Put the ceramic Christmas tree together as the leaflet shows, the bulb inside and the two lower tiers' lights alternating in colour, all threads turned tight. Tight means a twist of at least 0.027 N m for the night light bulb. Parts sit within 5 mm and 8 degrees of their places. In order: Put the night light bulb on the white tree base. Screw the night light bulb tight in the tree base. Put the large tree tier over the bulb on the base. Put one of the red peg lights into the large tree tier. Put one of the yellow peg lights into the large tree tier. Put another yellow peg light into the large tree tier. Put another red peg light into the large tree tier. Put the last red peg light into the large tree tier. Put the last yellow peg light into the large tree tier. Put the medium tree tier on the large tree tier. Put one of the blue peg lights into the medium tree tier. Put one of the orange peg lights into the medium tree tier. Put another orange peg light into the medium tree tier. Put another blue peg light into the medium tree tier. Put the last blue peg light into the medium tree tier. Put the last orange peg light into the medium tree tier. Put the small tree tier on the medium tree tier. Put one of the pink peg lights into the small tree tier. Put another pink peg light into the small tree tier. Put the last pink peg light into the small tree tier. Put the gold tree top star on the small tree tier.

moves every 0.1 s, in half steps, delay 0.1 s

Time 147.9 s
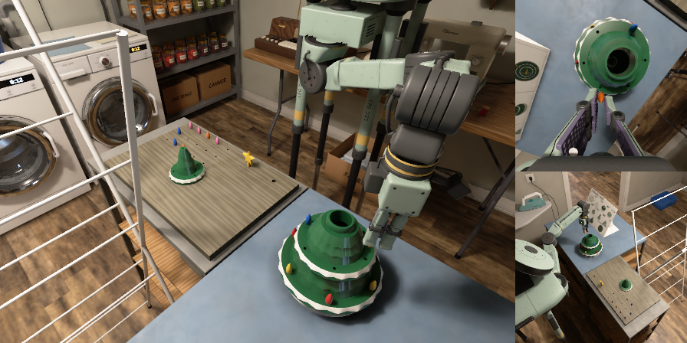C539 R554604334500600501526500597010e595565412

R498500500
hold
hold
hold
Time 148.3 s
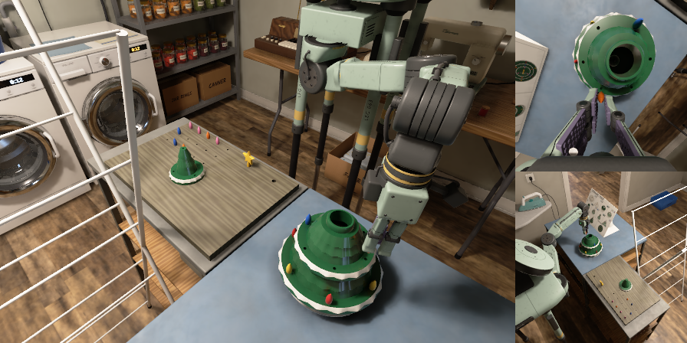C539 R554606334500600500526500596010e596566412

hold
R500518500
R500536500
R500542500
R500534500
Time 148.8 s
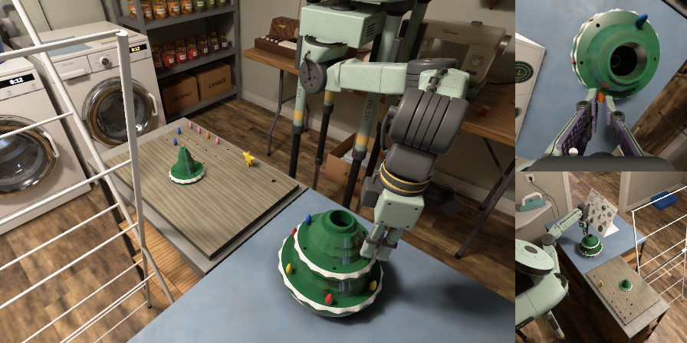C539 R554611334500600500527500596010e597568411

R500520500
hold
hold
R500502500500500500510
R500502500500500500506
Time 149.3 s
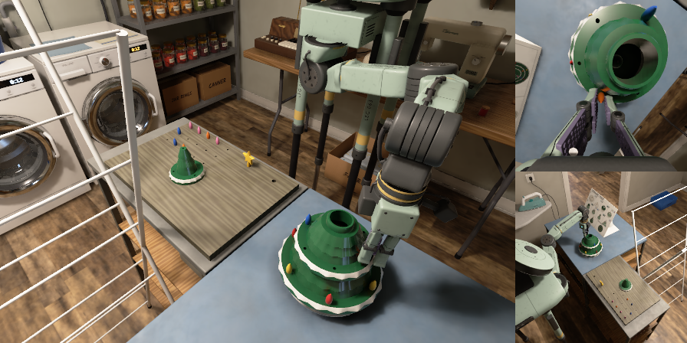C539 R554614334500600500526500596010e598571411

hold
hold
hold
hold
R500476500e493482503
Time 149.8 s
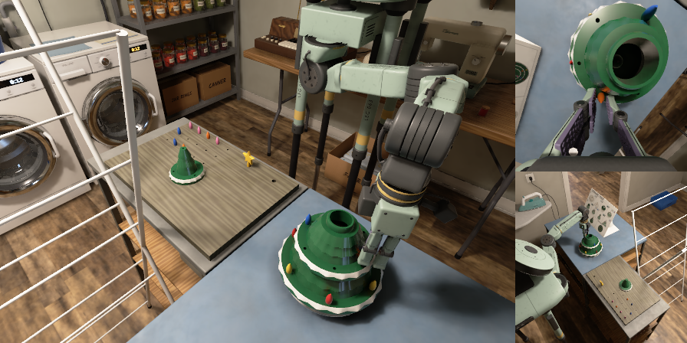C539 R554614334500600500526500596017e598571411

R498450502e487470503
R490426510500502500500e483460504
R478418524500504500507
R460424543500508500500
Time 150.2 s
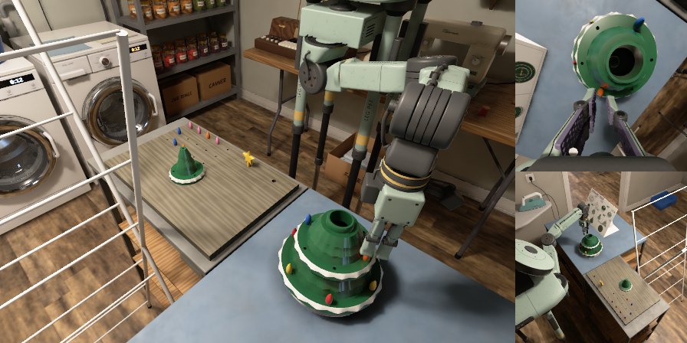C539 R553606335500600500527500596017e596566412

R442434561500510500500
R431456573500512500500e503470515
R426472578500514500500e505472515
R423486582502514500500e504480511
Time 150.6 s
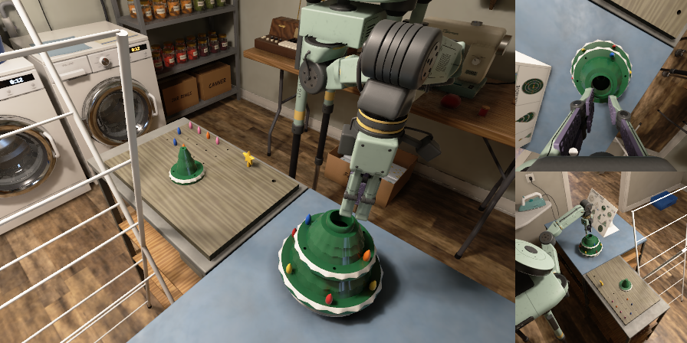C539 R543592346500600499533501594024e596559415

R423494584502514500500e501488506
R420502585502516500500e496492501
R423508582502516500500e490496498
R421512583502518500500e485494495
